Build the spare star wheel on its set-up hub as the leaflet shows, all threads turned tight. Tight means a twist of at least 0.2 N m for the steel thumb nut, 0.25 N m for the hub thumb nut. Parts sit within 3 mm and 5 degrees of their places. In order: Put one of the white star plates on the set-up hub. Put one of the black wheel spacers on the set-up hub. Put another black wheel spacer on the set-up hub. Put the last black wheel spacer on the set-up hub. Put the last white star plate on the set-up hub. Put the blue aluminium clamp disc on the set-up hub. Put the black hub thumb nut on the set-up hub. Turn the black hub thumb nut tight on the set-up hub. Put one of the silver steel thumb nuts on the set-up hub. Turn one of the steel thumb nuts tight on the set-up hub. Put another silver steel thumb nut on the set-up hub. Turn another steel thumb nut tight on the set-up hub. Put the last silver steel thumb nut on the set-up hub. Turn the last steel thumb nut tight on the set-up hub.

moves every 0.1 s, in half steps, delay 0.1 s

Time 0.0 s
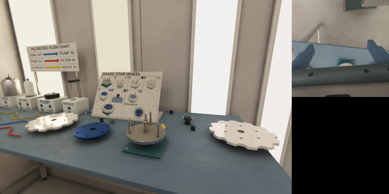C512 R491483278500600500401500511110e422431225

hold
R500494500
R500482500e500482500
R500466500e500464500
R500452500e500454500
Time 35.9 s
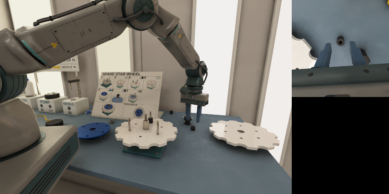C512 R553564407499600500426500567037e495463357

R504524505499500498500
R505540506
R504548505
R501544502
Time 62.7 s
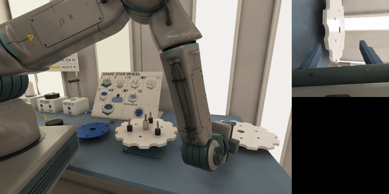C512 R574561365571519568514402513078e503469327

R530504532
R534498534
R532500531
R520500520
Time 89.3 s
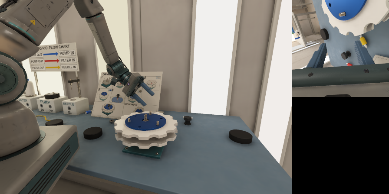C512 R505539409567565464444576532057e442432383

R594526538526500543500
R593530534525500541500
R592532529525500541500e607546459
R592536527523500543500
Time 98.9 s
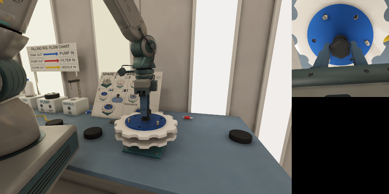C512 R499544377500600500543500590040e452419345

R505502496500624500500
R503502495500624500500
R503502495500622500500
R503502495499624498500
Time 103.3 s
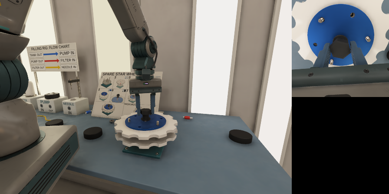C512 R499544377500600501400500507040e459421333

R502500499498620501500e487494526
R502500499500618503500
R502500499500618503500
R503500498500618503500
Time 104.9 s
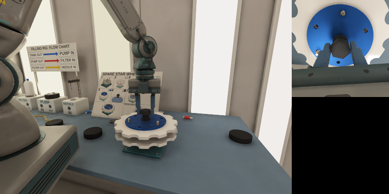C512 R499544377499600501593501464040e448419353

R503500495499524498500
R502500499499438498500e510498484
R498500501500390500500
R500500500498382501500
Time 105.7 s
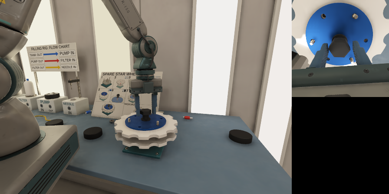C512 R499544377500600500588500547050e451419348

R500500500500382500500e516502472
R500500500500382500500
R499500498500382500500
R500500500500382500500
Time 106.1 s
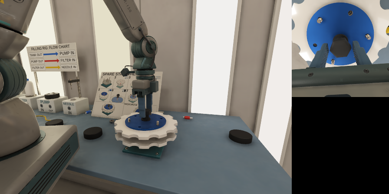C512 R499544377500600500532500595050e454419343

R498500501500382500500
R500500500500382500500
R500500500500382500500e518506471
R500500500500382500500
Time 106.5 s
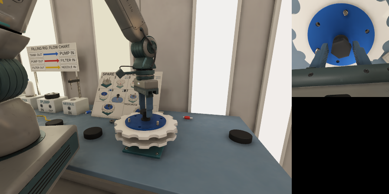C512 R499544377500600500440500580050e457420337

R500500500500384500500
R498500501500384500500
R498500501500382500500
R500500500500382500500e524512463
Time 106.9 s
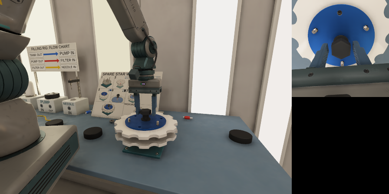C512 R499544377500600500400500508050e461421332

R500500500500382500500
R500500500500390500500
R498500501500430500500
R500500500501474502500
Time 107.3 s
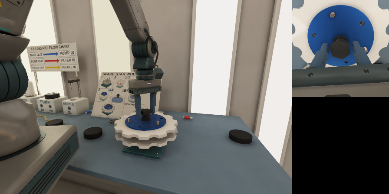C512 R499544377500600500425500433050e465424325

hold
R500500500500500500500
R498500501499508498482
R500500500500548500500
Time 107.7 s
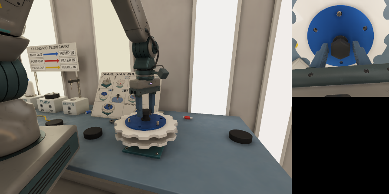C512 R499544377500600500428500430050e465424325

R500500500500592500500
R500500500500614500500e479488532
R502500499500618500500
R502500499500618500500
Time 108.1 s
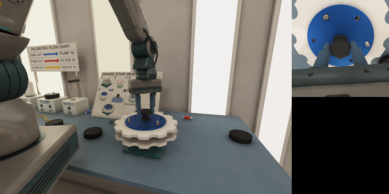C512 R499544377500600500403500477040e462422330

R502500499498618501500
R502500499498618501500e485496527
R502500499498618501500
R502500499500618500500
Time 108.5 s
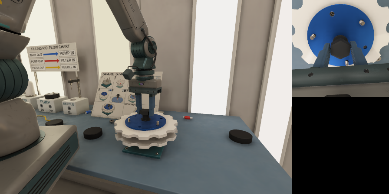C512 R499544377500600500425500566040e457420337

R503500498500618500500
R503500498500618500500
R503500498500618500500e490498520
R503500498500618500500
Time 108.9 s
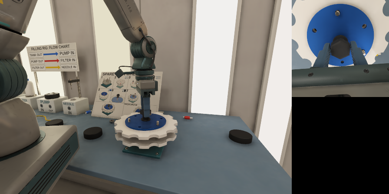C512 R499544377500600500490500600040e454419342

R503500498500618500500
R505500496500618500500
R505500496500618500500
R503500495500618500500e491500517
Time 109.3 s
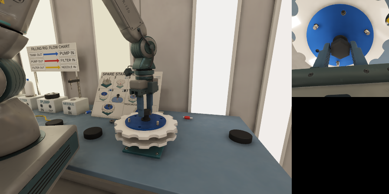C512 R499545377500600500576500565040e451419348

R503500495500618500500
R503500495500618500500
R503500495500618500500
R503500495500618500500
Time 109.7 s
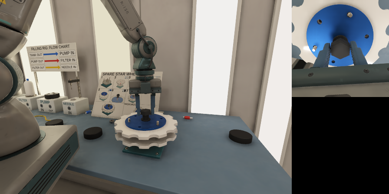C512 R499545377500600500599500485040e449419353

R503500495500602500510e491502515
R503500495500522500500
R500500497500434500500
R498500501500388500500
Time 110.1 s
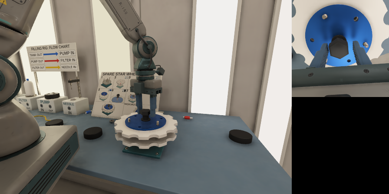C512 R499545377500600500581500441050e448419354

R498500501500380500500
R500500500500380500500
R498500501500380500500e517500474
R498500501500380500500
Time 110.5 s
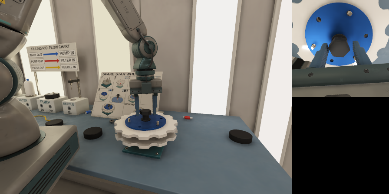C512 R499545377500600500595500531050e451419348

R500500500500380500500
R500502500500380500500
R500500500498380501500
R500500500498380501500
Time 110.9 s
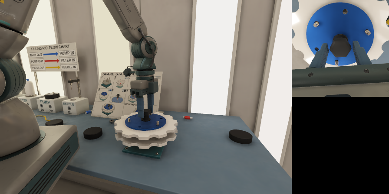C512 R499545377500600500547500588050e453419345

R500500500500380500500e518504471
R498500501501380502500
R500500500501380502500
R500500500500380500500
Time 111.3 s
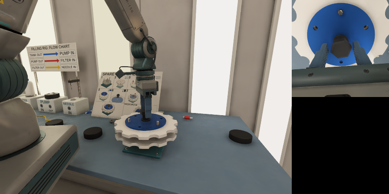C512 R499545377500600500453500588050e457420338

R500500500500380500500
R498500501500380500500
R500500500502380499500e520510464
R500500500502380499500
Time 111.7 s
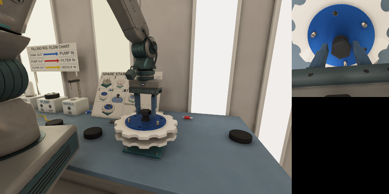C512 R499545377500600500405500531050e460421334

R499500498500380500500
R498500501500380500500
R498500501500380500500
R500500500502380499500e528520458
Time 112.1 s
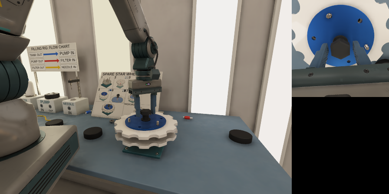C512 R499545377500600500415500447050e464423327

R500500500502388499500
R500500500500430500500
R500500500500474500500
hold
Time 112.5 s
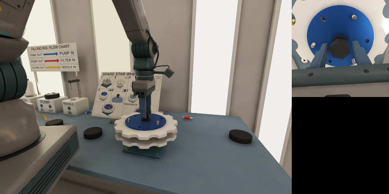C512 R499545377500600500474500403050e469427319

hold
R500500500500548500482
R500500500498596501500
R498500501498618501500
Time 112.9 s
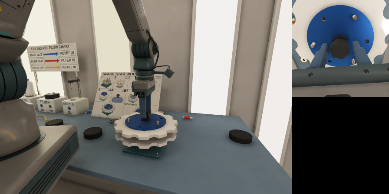C512 R499545377500600500463501407040e468426321

R500500500498620501500e477484536
R500500500498620501492
R500500500498620501500
R500500500498620501500
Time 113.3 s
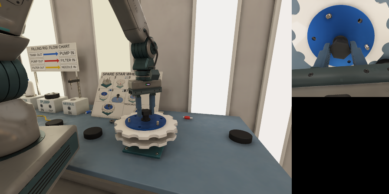C512 R499545377501600500405501468039e463422329

R501500502500620503500e485494530
R503500500500620503500
R503500500500618503500
R503500500500618503500
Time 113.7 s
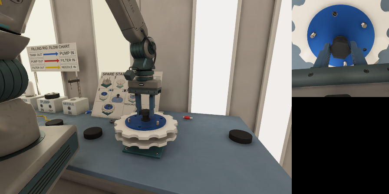C512 R499545377501600500414501551039e458420336

R504500499500620503500e489498521
R504500499501620502500
R504500499500620500500
R506500498500620500500
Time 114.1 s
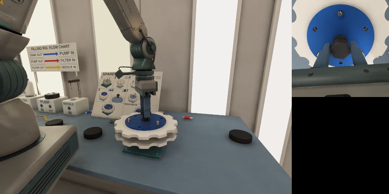C512 R499545377500600500483500599039e455420341

R505500496500620500500e491498517
R505500496500620500500
R505500496500620500500
R505500496500620500500
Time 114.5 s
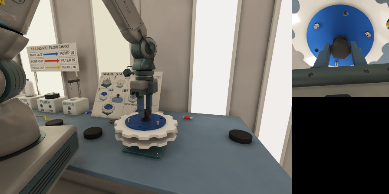C512 R499545377500600500572500569039e452419348

R505498493500620500500
R505498493499620498500e489498519
R505498493499616498500
R500500497500472500500
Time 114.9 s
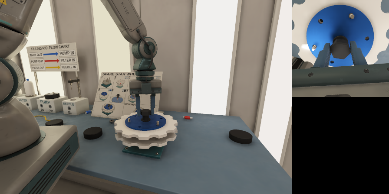C512 R499545378499600500600501502039e450419351

hold
hold
hold
hold
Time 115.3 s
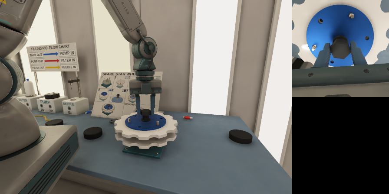C512 R499545377499600500599501512039e450419351

R502500499500510500500
R502500499500526500500
R502500499500534500500
R502500499500532500500
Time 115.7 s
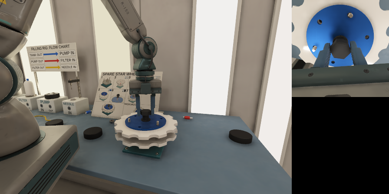C512 R499545377499600500600501505039e450419351

R499500498500522500500
hold
R500500497
hold
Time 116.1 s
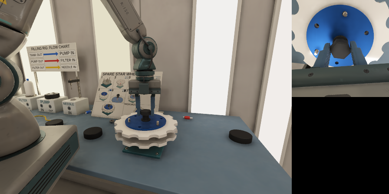C512 R499545378499600501600501491039e449419352

R500500497500504500512
hold
hold
hold
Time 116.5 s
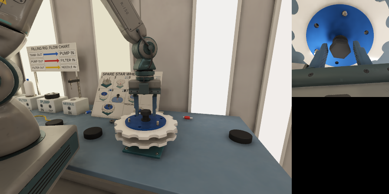C512 R499545377499600501600501490051e449419352

R500492503
R499458508500496500500
R498430520500486500500
R494452553500456500500
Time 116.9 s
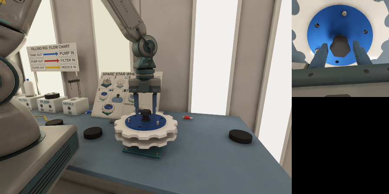C512 R499542378499600501600501490051e447418351

R484500586498422501492
R466532598498402501500
R442536591500394500500
R425534579503392500500
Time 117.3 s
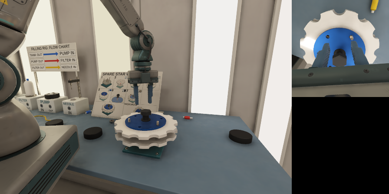C512 R495539393499600499593501538043e446419354

R424536578503392500500e511516527
R427536578500394500500e514520530
R425536577500394500500
R423534576501394502500
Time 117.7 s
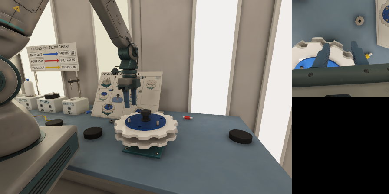C512 R480546409500600499539501592043e448422361

R423536576501394502500
R424536578501394502500
R426538574500398500500
R443550557502420499500
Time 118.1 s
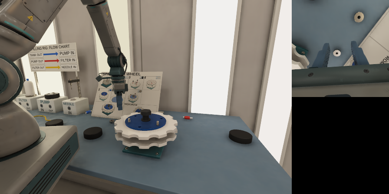C512 R464553425499600499463500593043e451428371

R461560538503446500500e520544551
R481542518501474502500
R494516505
hold
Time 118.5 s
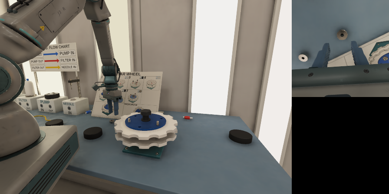C512 R454564434500600500427500568043e454436381

hold
R502500499500500500500
hold
R499502498
